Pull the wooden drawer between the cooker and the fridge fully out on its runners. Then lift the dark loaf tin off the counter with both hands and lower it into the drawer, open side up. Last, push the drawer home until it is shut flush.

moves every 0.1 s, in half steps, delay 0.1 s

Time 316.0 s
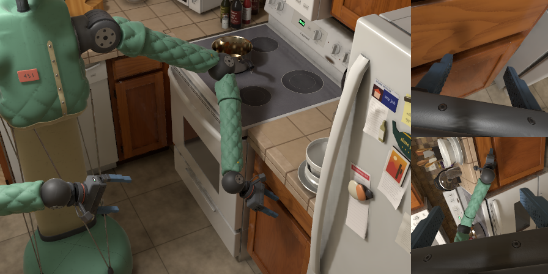C541 R439812539580543541462590480110e269783503 L571905611581558495489508401080e516814726

L423470462
L441476471
L460484483
L474490491
L488492496
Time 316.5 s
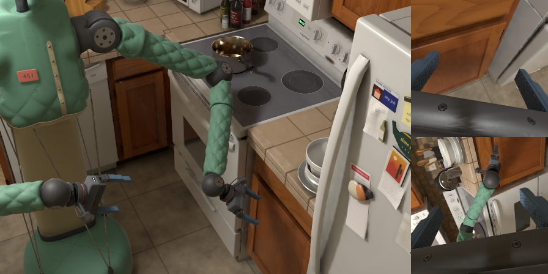C541 R439812539580543541462590480110e269783503 L553899602581559495489508401110e514820722

hold
hold
hold
hold
hold
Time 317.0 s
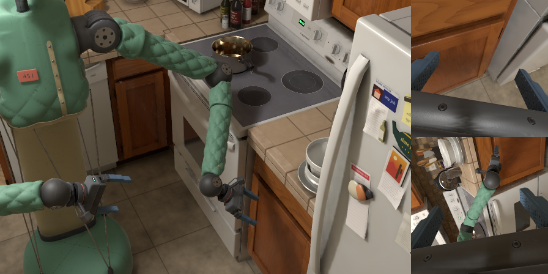C541 R439812539580543541462590480110e269783503 L552899601581559495489508401110e514820722

hold
hold
hold
hold
hold
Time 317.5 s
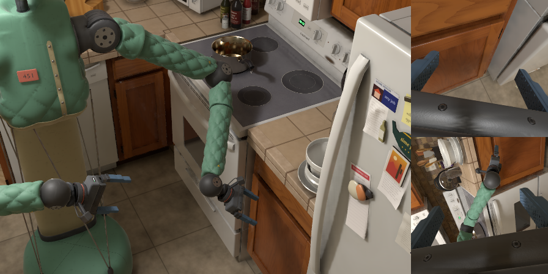C541 R439812539580543541462590480110e269783503 L552899601581559495489508401110e514820722

done
